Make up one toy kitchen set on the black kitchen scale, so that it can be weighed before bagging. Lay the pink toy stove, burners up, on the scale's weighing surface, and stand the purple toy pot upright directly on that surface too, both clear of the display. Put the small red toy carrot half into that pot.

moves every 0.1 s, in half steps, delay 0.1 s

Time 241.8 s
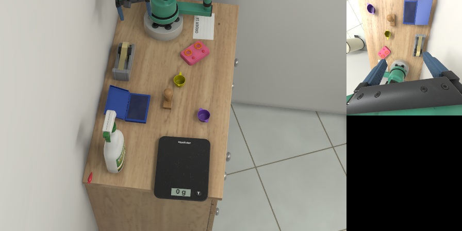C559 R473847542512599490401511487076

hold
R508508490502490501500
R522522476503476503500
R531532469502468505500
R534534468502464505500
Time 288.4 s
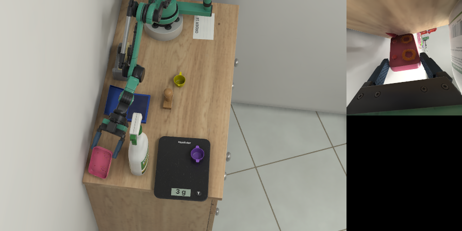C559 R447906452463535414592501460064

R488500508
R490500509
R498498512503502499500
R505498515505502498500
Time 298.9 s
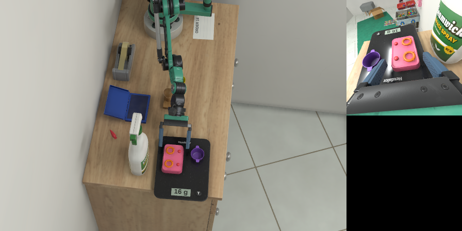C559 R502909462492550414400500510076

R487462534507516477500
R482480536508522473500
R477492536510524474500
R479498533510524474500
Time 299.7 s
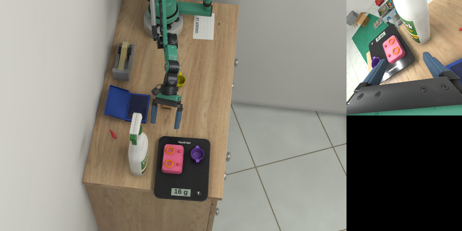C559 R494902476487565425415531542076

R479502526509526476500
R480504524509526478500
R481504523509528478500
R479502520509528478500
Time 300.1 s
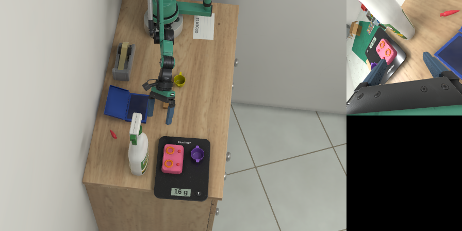C559 R490903482485572433432542560076

R477502521509528478500
R478504519509528478500
R476504517508530479500
R477504515506530479500
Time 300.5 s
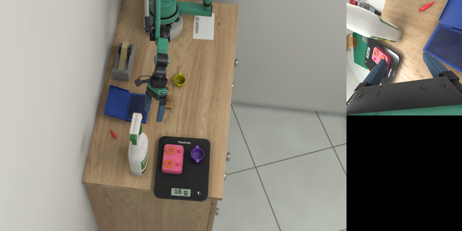C559 R485903486484579441454547575076

R475506514506530479500
R476506512508530479500
R477506510507532481500
R476506508507532481500
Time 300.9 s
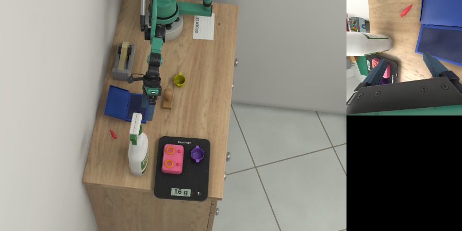C559 R480904489485585449481548586076

R474508505507530481500
R475508503507530481500
R476508501507532481500
R475508499507532481500
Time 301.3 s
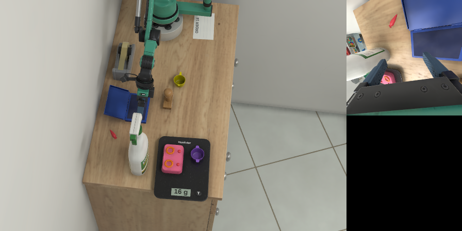C559 R474906490486590458509544590076

R475508497508532484500
R477508493508532484500
R476508489506530483500
R475508486507532481500
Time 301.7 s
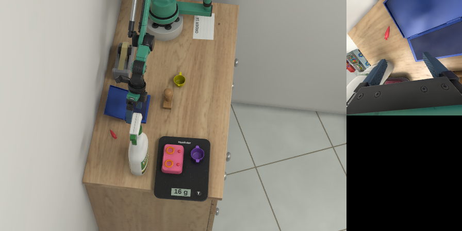C559 R469908489489594467536535587076

R477508487509532482500
R477508487508532484500
R476508484508532484500
R476506480508532484500
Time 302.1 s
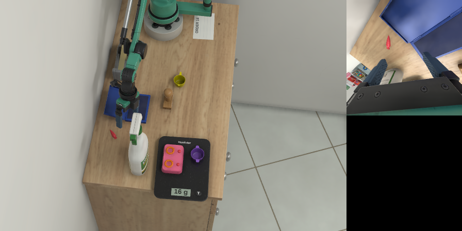C559 R464910485494597475560523576076

R476506478508530484500
R474508477508532484500
R471510474510534485500
R470508471510532485500
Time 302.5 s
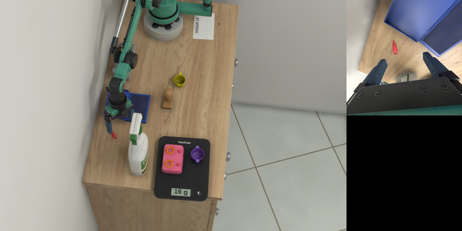C559 R458911480501598483579510560076

R470508471509528487500
R481506482505518493500
hold
hold
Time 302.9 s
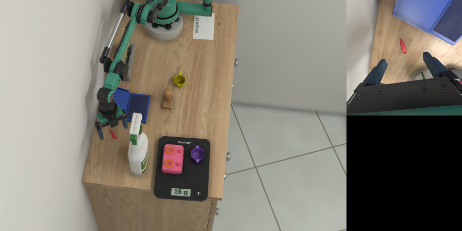C559 R453913476506599488589500546076

hold
R503516499500500500460
R503532499501500498460
R503532499501498498460
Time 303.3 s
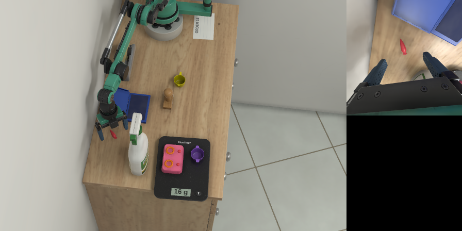C559 R453915476506599487589500546075

R501526498500498500460
R501522498
R501516498
hold
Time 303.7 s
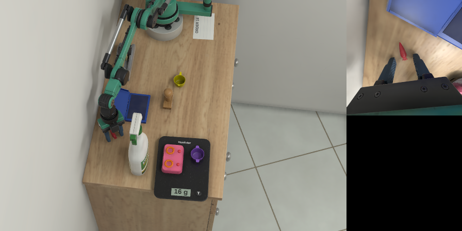C559 R454921475507599488588500547032

R500502500
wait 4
R500500500500500500486
hold
hold
hold
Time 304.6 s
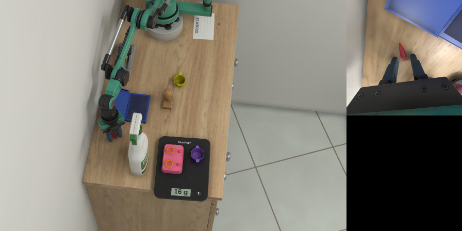C559 R454921475507599488588500547025

hold
hold
R500486500
R499458502
